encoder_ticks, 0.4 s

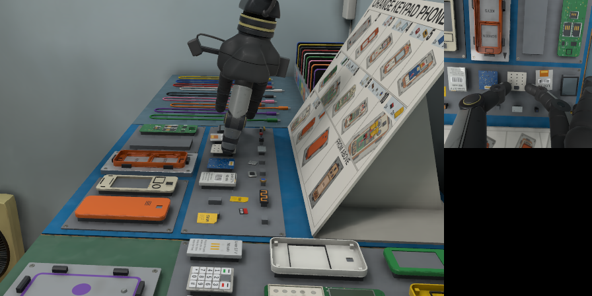R joints 15 66 24 71 -26 61 -76, 827 -28 33, -21 -1 -98, 0 100 -1, 26, tips 0 -25 176, 30 124 157, 0 24 178, -30 124 157. Torso joints 573. Camera 866 -776 293, -7 93 -35, 100 7 0
2220,2799,2321,2856,1751,2738,1179,26,0,-25,176,30,124,157,0,24,178,-30,124,157,573

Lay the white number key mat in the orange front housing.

2219,2800,2320,2857,1750,2735,1179,24,0,-23,176,30,124,157,0,22,178,-30,124,157,573
